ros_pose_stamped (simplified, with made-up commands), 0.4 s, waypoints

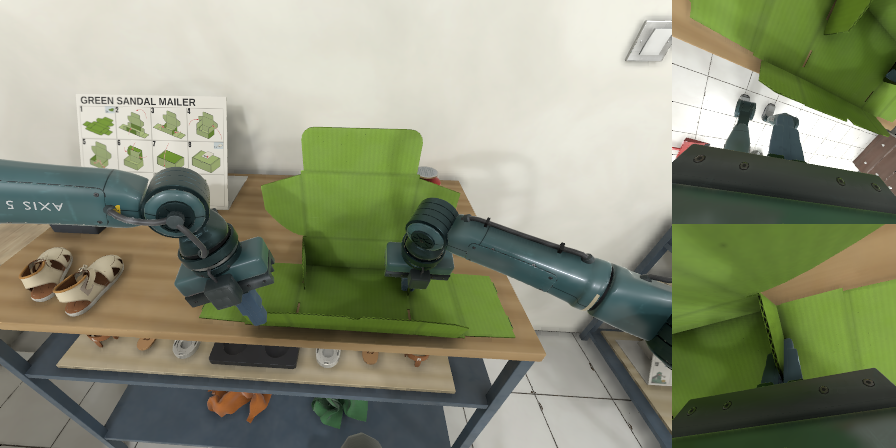R 539 -109 22, 29 0 -96, -2 -100 0, 2. L 382 142 113, 3 -26 -97, 22 -94 26, 0. Base. Head 4 38. Camera 113 7 497, 79 6 -61, 7 -100 0
right_pose: {position: {x: 0.5394, y: -0.1092, z: 0.0223}, orientation: {x: 0.989, y: -0.009, z: 0.147, w: 0.000}}
right_gripper: {position: 0.0025}
left_pose: {position: {x: 0.3824, y: 0.1418, z: 0.1126}, orientation: {x: 0.985, y: 0.111, z: 0.000, w: 0.130}}
left_gripper: {position: 0.0000}
base: {forward: 0.0000, left: 0.0000, turn_left: 0.000}
head: {pan: 0.072, tilt: 0.659}

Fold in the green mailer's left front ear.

right_pose: {position: {x: 0.5395, y: -0.1104, z: 0.0114}, orientation: {x: 0.990, y: -0.009, z: 0.140, w: 0.000}}
right_gripper: {position: 0.0000}
left_pose: {position: {x: 0.4022, y: 0.1577, z: 0.0414}, orientation: {x: 0.968, y: 0.215, z: -0.028, w: 0.124}}
left_gripper: {position: 0.0003}
base: {forward: 0.0001, left: 0.0000, turn_left: 0.000}
head: {pan: 0.070, tilt: 0.659}
